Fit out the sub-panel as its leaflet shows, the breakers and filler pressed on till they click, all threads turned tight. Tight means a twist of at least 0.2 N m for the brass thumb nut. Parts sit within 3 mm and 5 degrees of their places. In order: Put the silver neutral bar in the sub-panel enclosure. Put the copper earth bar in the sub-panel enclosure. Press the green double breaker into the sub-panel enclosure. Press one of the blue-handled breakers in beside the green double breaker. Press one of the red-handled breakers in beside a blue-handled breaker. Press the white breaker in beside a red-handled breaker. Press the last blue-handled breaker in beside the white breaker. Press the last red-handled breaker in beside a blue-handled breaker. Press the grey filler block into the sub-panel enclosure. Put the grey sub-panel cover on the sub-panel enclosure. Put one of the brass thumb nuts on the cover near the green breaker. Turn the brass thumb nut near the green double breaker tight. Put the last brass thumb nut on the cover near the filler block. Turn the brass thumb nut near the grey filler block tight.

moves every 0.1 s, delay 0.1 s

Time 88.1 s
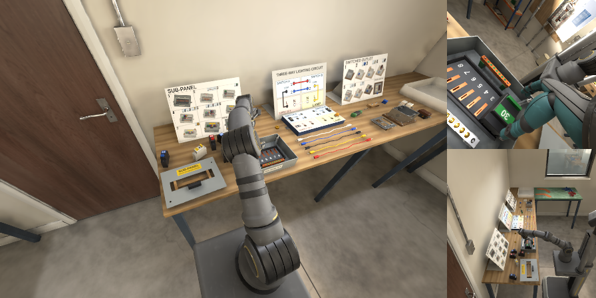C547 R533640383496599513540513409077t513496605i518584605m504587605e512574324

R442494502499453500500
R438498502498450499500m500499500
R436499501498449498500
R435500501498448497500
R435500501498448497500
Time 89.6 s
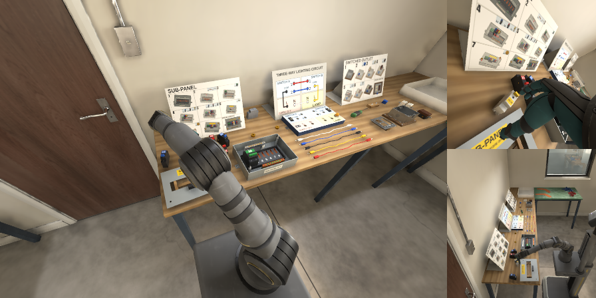C547 R457635384498600495558505581072t513497605i518581605m503582605e491567303

R438501501503451500500
R440501501503456500500
R448507501502466500500
R458517501501479501500
R472526501501490501500
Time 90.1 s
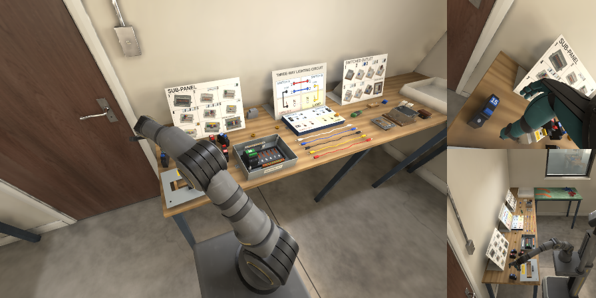C547 R433636384502600499500501600072t513497605i518581605m503582605e489570305

R485530501
R494526501500499501500
hold
hold
hold
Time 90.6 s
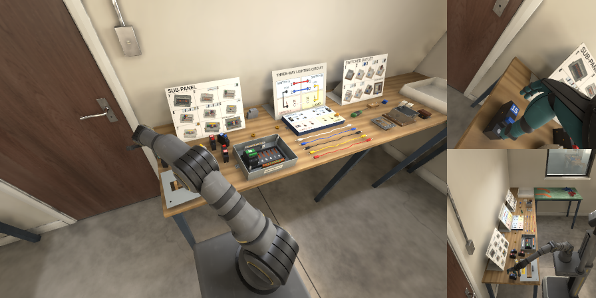C547 R424646384501600500487501599072t513497605i518581605m503582605e485577307

hold
R501500500
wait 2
R503502500
R505505500501501501500
R506512499
